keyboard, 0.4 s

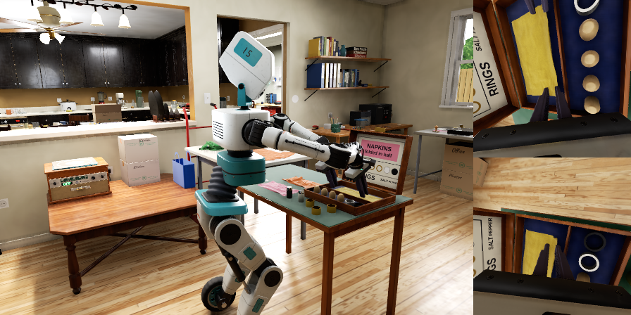R 615 519 1489, 35 91 22, -77 41 -48, 15. L 516 519 1651, 35 91 22, -78 41 -47, 16. Base. Camera 578, 0 21 98, 100 2 0

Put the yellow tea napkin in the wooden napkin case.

R> d12 r29 w8 i1 l1 L> d12 r28 w7 l1
